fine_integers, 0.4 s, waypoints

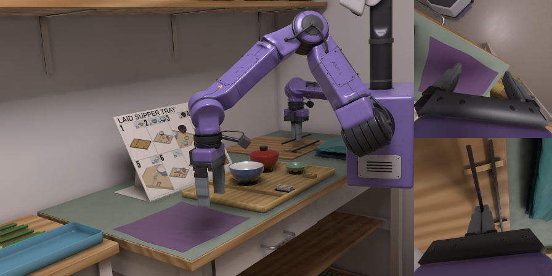R 419 -569 856, 0 0 -100, -93 35 0, 6. L 418 422 923, 0 0 -100, 0 100 0, 94. Base. Camera -33 1514 1304, 38 -91 -20, -93 -37 -7
41904,-56884,85600,-17815,25816,26,580,41765,42217,92293,1,31410,10,9400,0,0,0

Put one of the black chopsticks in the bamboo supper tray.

39069,-41867,89879,-18033,25734,16,0,41751,42268,92274,1,31406,1,9400,-2,3,2
